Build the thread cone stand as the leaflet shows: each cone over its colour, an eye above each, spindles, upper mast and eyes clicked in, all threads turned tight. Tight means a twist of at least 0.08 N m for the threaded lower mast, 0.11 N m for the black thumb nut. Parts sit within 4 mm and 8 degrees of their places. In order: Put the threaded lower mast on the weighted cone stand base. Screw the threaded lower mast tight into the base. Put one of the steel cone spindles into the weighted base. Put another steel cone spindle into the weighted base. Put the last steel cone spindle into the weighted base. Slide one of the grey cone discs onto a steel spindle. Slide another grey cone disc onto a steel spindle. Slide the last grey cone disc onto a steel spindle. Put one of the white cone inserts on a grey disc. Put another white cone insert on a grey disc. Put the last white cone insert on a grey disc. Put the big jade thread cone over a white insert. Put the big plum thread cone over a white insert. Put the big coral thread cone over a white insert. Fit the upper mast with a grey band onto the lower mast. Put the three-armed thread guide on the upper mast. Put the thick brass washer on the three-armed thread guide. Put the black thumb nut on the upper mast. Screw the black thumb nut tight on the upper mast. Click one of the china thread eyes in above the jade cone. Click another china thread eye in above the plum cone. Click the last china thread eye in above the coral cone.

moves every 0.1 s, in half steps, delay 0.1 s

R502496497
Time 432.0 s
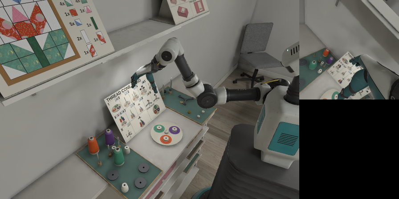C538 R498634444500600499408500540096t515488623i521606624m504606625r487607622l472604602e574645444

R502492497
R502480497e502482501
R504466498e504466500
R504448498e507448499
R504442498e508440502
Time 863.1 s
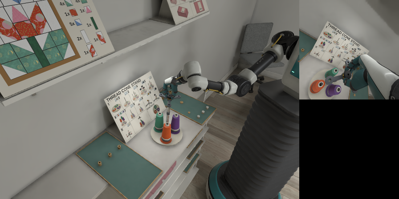C538 R532661466500600500443500582020t515528624i524563626m506564625r490543556l478541551e618638466

R504494498500560500500
R505494499500530500500
Rt508515496i498489496
hold
hold
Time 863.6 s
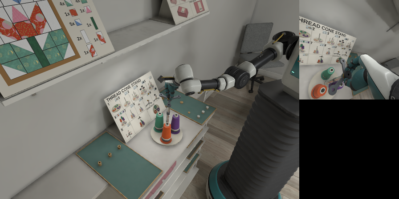C538 R532661466500600501474499597020t514528624i524563626m506564625r490543556l478541551e615630464

R505494499500498500500t505510498i498493498m500495499
R505496499500494500500t501502500i500498500m500499500
R505496499500482500500t500498500i500501500m500501500
R504496498500468500500t500497500i500503500m500504500
R504496498500442500500t500495499i500507499m500505499r500499501l500500501
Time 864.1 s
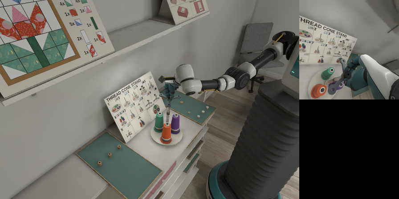C538 R532661466500600500466499594023t513527625i525565626m506566626r490543556l478541551e616634465

R504496498500418500500t501497500i499507499m500505500r500498504l500500503
R504498500500402500500i499504499r500499503l500499503
R503498502500394500500m501500500r500499506l501498505
R503498502502388501500i500499500m500499500l500499503
R502496501502386501500m500499500r500500504l500500503
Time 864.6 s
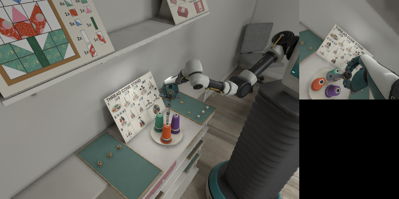C538 R532661466500600500411500546033t514523624i523571625m506571625r490541561l478540556e624650472

R503496499502386501500r500500502l500500502
R503496499500386500500t501503500i500498500m500498500r500499503l501499503
R503498499500388500500t501506500i500495500m500495500
R503496499498388499500m500495500
R503494499498426499500t500505500i500495500m500495500
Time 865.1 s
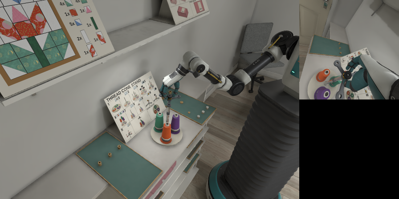C538 R532661466499600501412500453025t515527625i524567625m506567625r490540566l479539560e619652489

R503494499498482499500t500499500i500495500m500499500
R504498498498536499500i500495500
R505498496500566500500t499504499i500499500m500498499
R504498498500580500500t501512497i499499499m500495498r500500498l500500499
R503496499500584500500t502518495i499497498m500493497r500500497l501500497
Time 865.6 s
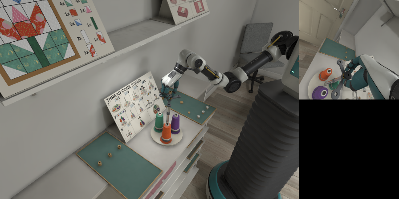C538 R532661466500600500409500458022t514527625i524563626m506565625r490540566l479539560e622654485

R502496501500584500500t504518495i499494498m500491497
R502496501503584499500t503516496r500500497l501501497
R502496501503562499500t505515496m499489496r500500497l501500497
R503496502502530501500l500500498
Rt507515496r500500497l500500498
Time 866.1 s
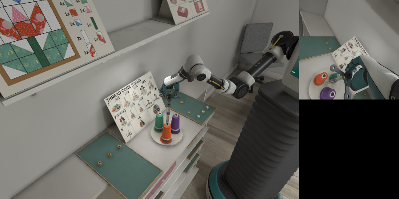C538 R532661465500600500402500519019t512529624i524561625m507566626r490540561l479539555e624652474

hold
Rt507516496r500501497l500501498
Rt504510497i499497499m499492497r500500499l500500499
R503496499500498500500t500502500i500498500m500499500r500500501l500500501
R503496499500492500500t498498500i500500499m501502500
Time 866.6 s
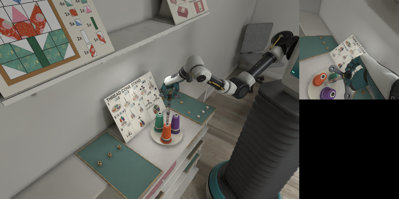C538 R532661466499600500402499520020t514529624i524563625m506566626r490540558l479540553e625652474

R503496499500480500500t499497500i500502500m501505500
R503498499501464498500t499496500i500504500m500505500
R503496499500444500500
R504496498500428500500t502506500i499496500m499494499r500500506l500499505
R504496498500420500500i499496500m500494499
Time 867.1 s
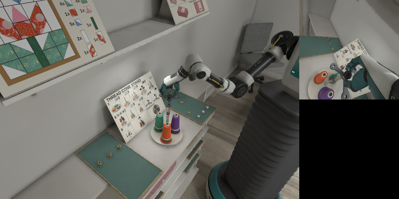C538 R532661466500600500400500491029t513524625i524567625m506571626r490540560l478540554e623654481

R504496498500418500500t502507500i499495500m500494500
R503496499499418502500t501502500i500499500m500499500
R503496499499426502500t499509498i499495499m500497499r500500499
R503496499498454499500t499516495i499493498m500494497r500500497l501501498
Rt498520493i499491497m500492496l501501497
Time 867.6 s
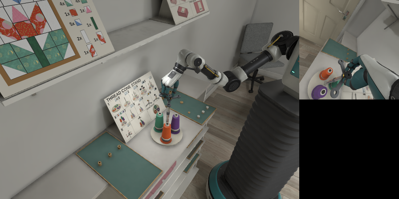C538 R533661466499600500426500433020t517529625i524563626m506566625r490540565l478539559e617651492

Rr500500497
R502494497499500502500t497519494i499490497m500491497r500500497l501500498
R501494498t496519494r500500497l500500498
Rr500500497l500500498
R501494498500510500500
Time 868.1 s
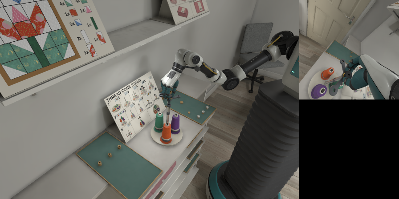C538 R533661466500600500428499430018t518530625i524562625m506565625r491540560l479540555e617651493

R501494498500524500500i498492498r500501497l500501498
R501496498500546500500
R501496498500566500500
R501496498502580501500r499501499l500501498
R502496501502584501500
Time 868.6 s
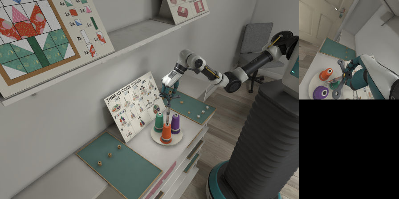C538 R533661465500600499409500458018t512530624i524560625m507566625r491541557l479541552e621654485

R501496503502586501500t504519494i499495498m499489496r499501499
R500496504502584501500t508519494m499487495r500502499
R500494504502564501500
R503494502t512519495i498494498
R503494502502510501500
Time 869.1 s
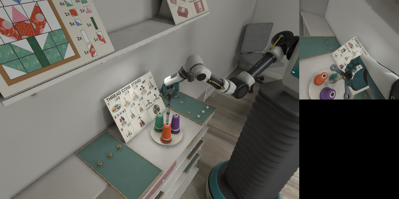C538 R532661465500600499402500518018t506530624i525560625m507567626r490543556l478542551e624652474

Rt514519494
hold
Rt509513497i498496499m499492497
Rt501503500i500499500m500498500
Rt499499500i500501500m500502500
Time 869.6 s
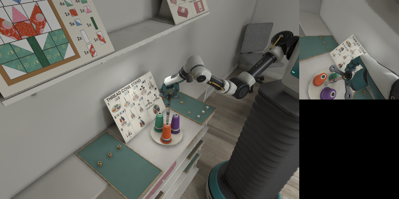C538 R532661465499600500402499520019t508530624i525561625m507567626r490543556l478541551e625652474

Rt499497500i500503500m500504500
Rt501493500i500508500m500507500r500499501l500500501
Rt505493500i500509500m499505500r500498504l500499503
Rt506496500i499507499m499500499
Rt506499500i499502500r500499506l501498505
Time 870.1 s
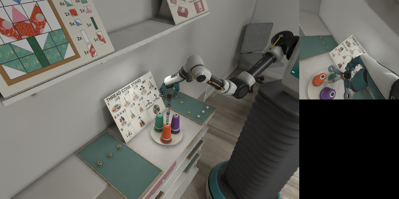C538 R532661466499600500402499520034t510522624i525570625m507573626r490541558l478541553e624652474

Ri499500500m500498500r500499505l500500503
R504496498t502501500r500500504l500500503
R504488500t501502500r500500504l501499504
R507468504t501507499i499497499m500497499r500500501l501499502
R516452516t501501500i500499500m500499500r500500501l501499502
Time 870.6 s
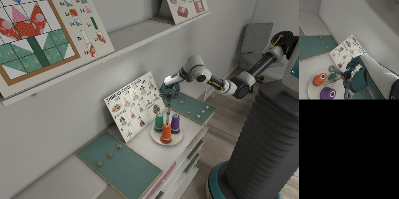C538 R533660466499600500402499520032t514523624i524571625m507571626r490541565l479539559e624652474

R540454543t501506499i500496500m499496499r500500499l500500499
R564472569500502500500t500499500i500501500m499500500r500500501l500500501
R579492584501510498500t500506499i499498499m500496499r500500499l500500499
R586506588501516498500t500499500i500499500m501500500r500500501l500500501
R589522583501522498500t500506499i500496500m500497499r500500499l500500499
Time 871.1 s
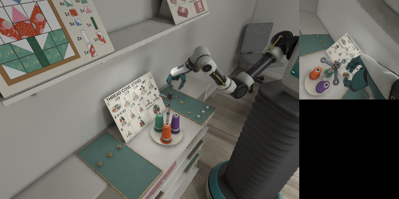C538 R545653480499600500403499524023t515529623i523568624m506567625r490541565l479539559e628660483

R588538576501524498500t500496501i500501501m500502501r500500501l500500501
R589550567501524498500
R589560562501524498500
R589562558500524500500
R589564558500524500500
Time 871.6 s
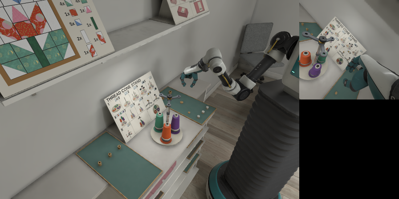C538 R566665498499600500410499543027t515526624i523568625m506568625r490540566l478539560e646674497

R589562558500524500500
R589562558501524498500
R587562557501524498500
R586562556501524498500
R586562556500522500500
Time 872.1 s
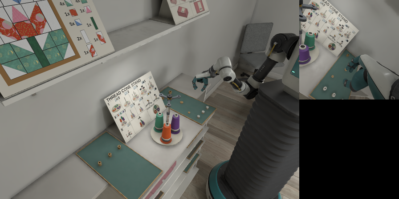C538 R588681513499600500420499560028t515526624i523569625m506568625r490540566l478539560e672681517

R586564556500522500500
R584568555501524498500
R575574550501524498500
R559584538500522500500
R542592526500520500500
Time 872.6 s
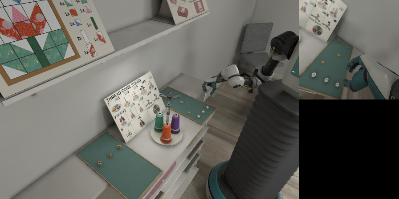C538 R608699526500600501434499575028t515526624i523569625m506568625r490540566l478539560e698674535

R523590513
R510580503501506498500
R501562498
R499544497
R499522497
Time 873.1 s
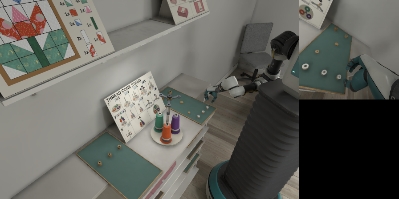C538 R612718529500600501440500580028t515526624i523569625m506568625r490540566l478539560e705674532

hold
hold
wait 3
R497498498
R495498497
hold
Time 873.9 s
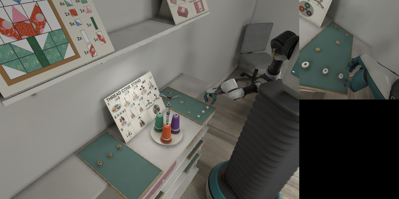C538 R612720529500600501440499580028t515526624i523569625m506568625r490540566l478539560e704674531

R498498496
hold
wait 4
R496514495
R494530494497500501500
R496540495
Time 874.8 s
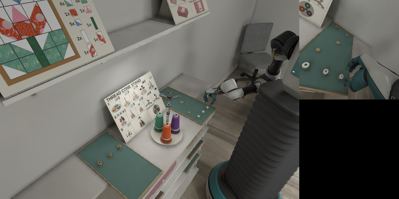C538 R611722529500600501440500580028t515526624i523569625m506568625r490540566l478539560e704675530

R497538498
R497532498
R499524497
R499514497
hold
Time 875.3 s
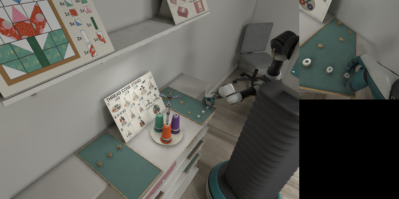C538 R611730529500600499440500580028t515526624i523569625m506568625r490540566l478539560e704675528

hold
Rt500505500i500495500m500495500
hold
Ri500494500m500495500
Rt500504500i500494500m500494500
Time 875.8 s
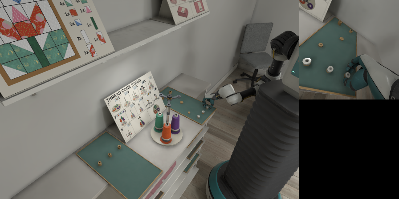C538 R611731529500600499440500580019t515530624i523564626m506564625r490540566l478539560e704675528

Ri500494500m500495500
Rt500503500i500494500m500494500
Rt500499500i500494500m500499500
Rt500501499i500498499m500498499
Rt500507498i500498498m500497498r500500499l501500499
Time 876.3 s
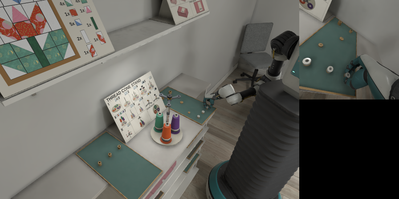C538 R611731529500600499440500580013t515530625i524557626m506559626r490540566l478539560e704675528

Rt501510498m500496498r500500497l501500497
Rt500507499m500497499
Rr500500497l501500497
Ri499497499r500500497l500500497
Rt500506498m499496498r500500497
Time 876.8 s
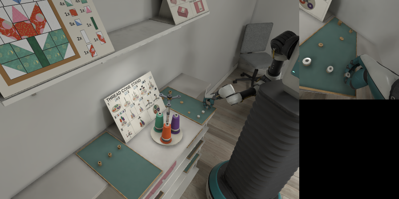C538 R611731529500600499440500580011t516532624i524558625m507559626r490540563l479539556e704675528

Rr500500497l500501498
Rr500501498
R499484497t500507498l500501499
R499460497r499501498l500501499
R491432492l500501499
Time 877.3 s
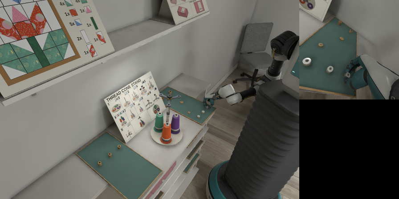C538 R611729529500600499440500580011t516532624i524557625m506559625r490541559l479540553e704675529

R477410484r500501498l500501499
R456404473500498500500t500508498i499496499m500496498l500501499
R436412459m500495498r500501499
R420422450501496498500r500501499l500500499
R410430444l500500499
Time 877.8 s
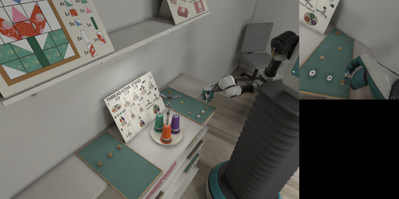C538 R601709523499600499439500579010t516532624i523557625m506559625r490542557l478542552e690680523

R410434444
R408436443500498500500
R411434442
R410434444502496501500
R412434445
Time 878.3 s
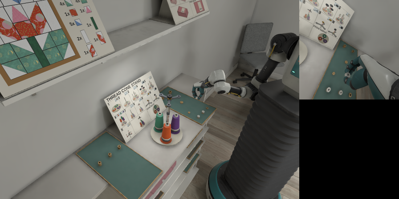C538 R579693510500600499437501578010t516532624i523557625m506559625r490543556l478542551e662680503

R410436444
R413436443500498500500
R413434443
R414434444499496502500
R412434445
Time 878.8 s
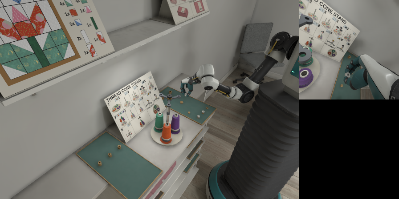C538 R557678496501600500436500577010t516532624i523557625m506559625r490543556l478542551e638669487

R413436446
R413434446502498501500
R416434445502496501500
R418436446
R423444449499498502500
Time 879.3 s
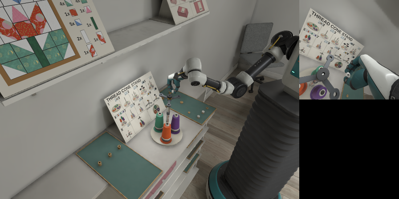C538 R535663483501600501434500575010t516532624i523557625m506559625r490543556l478542551e620648477

R431456456499498502500
R448478466
R468504479
R485518489
Rt499508497r499500499
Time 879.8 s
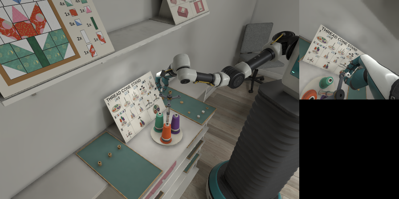C538 R521658475501600501433500574010t516532624i523557625m506559625r490543556l478542551e612634473

hold
hold
hold
hold
hold
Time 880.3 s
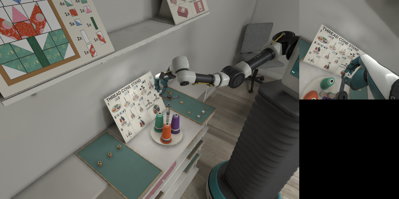C538 R520659475500600500433500574010t515532624i523557625m506559625r489543556l478542551e613634473

R505496499
R509496500
hold
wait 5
R502500497
R500504496
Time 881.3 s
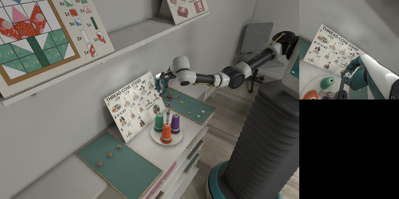C538 R521659475500600500433500574010t515532624i523557625m506559625r489543556l478542551e613635473

R500508496
R501506498
R503506499
R504504500
R504502500
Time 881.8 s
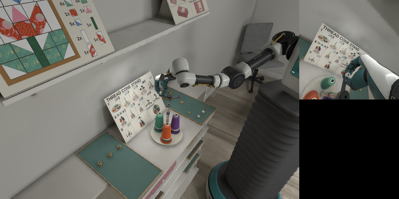C538 R520661475500600500433500574010t515533623i523557625m506559625r489543556l478542551e613635473

hold
hold
R504496498
R504490498
R504484498
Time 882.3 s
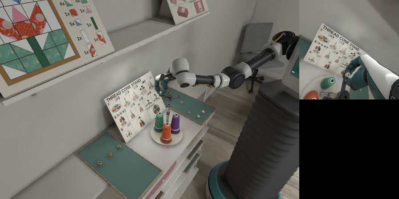C538 R521661475500600500433500574010t515533623i523557625m506559625r489543556l478542551e613635473

R503480499
hold
hold
hold
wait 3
R504500498
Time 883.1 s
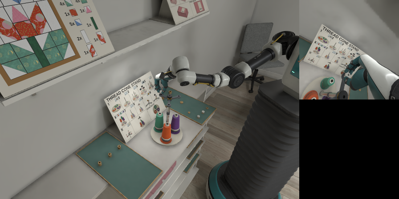C538 R521659475500600500433500574010t515533623i523557625m506559625r489543556l478542551e613634473

R504504498
R504506498
R503506499
R503506499
R504506500
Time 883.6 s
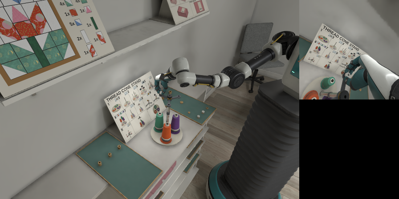C538 R521661475500600501433500574010t515533623i523557625m506559625r489543556l478542551e613635473

hold
hold
hold
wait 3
Rt501508499
hold
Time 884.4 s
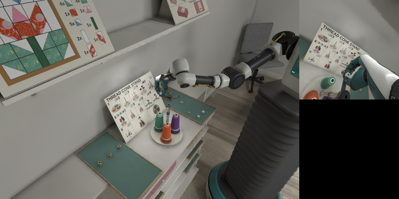C538 R521662475500600500433500574010t515532624i523557625m506559625r489543556l478542551e613636473

Rt502518495i498491497m500491496r500500501l501500501
R503498499t503531486i497485494m499484492r500500502
R503500499t501516494i499492497m500492496r500500501l500500501
Rt500499500i501500500m501500500r500500499l500500499
Rt500496500i500503500m501503500
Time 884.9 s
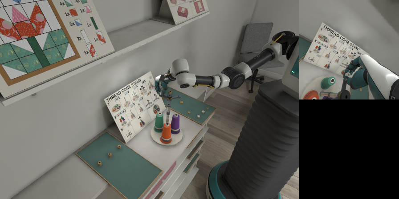C538 R521662475500600500433500574010t516533624i524557625m506559625r490543557l478542552e613636473

R504496498t500495500i500504500m500504500l500500499
hold
Ri500502500
hold
Rt500498501
R503490499t500499501i500502500m500501500l500500501
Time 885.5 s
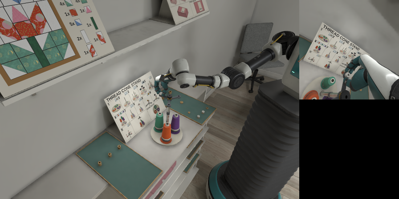C538 R521662475500600500433500574019t515528624i523561625m506563625r490542556l477541551e613636473

R503482499t500501500r500500501
R505478499i500502500m500501500r500499502
R509480496r500499504l501498505
R512486495i500501500r500497504l501499503
Rr500499506l502498504
